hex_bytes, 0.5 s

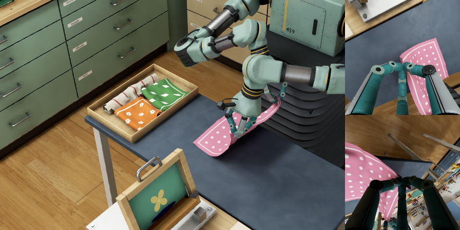R 287 1196 1409, 30 80 -51, 49 -59 -64, 0, tips 0 -8 144, 7 3 144, -5 2 142. L 142 1170 1231, -24 97 -5, -77 -16 61, 0, tips 0 9 145, 6 -3 142, -5 -4 143. Base. Camera 1324, -3 66 75, 100 5 0

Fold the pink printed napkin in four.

8258408887D08197CAFFF8008008008008008008008008007FE78782C8087E37FEFFF800800800800800800800800800800800800
